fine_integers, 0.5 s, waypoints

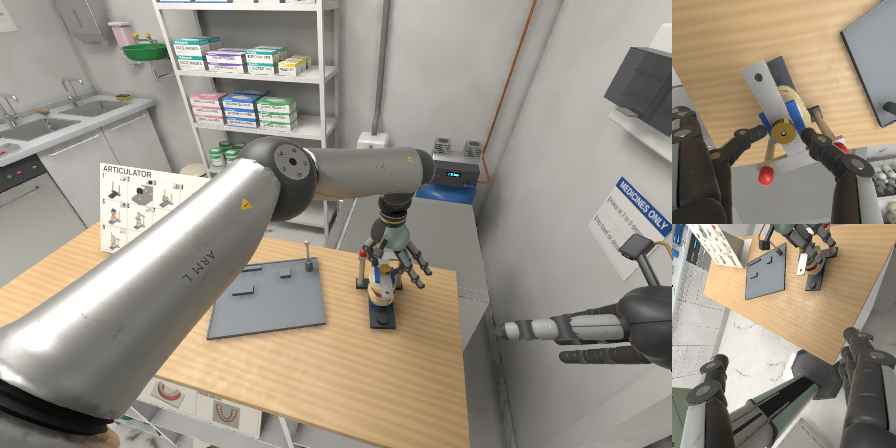R 393 -186 364, 20 64 -74, 42 -74 -52, 126, tips 0 -75 145, 23 74 147, 0 74 147, -23 74 147. L 666 20 156, -1 0 -100, 29 96 0, 38, tips 0 29 145, 23 -99 133, 0 -27 147, -23 -102 129. Base. Camera 139 18 702, 76 19 -62, 24 -97 0
39282,-18649,36426,-24149,-4529,-4413,12610,0,-7532,14508,2303,7365,14673,0,7365,14673,-2303,7365,14673,66625,1990,15588,-4569,-31002,59,3815,0,2859,14491,2303,-9867,13263,0,-2726,14681,-2303,-10227,12925,0,0,0

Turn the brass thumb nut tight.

39195,-18654,36453,-24156,-4532,-4416,12610,0,-7529,14510,2303,7361,14675,0,7360,14675,-2303,7361,14675,66610,1981,15598,-4537,-31008,61,1166,0,2077,14490,2303,-10354,12793,0,-1802,14681,-2303,-10247,12905,-18,10,0
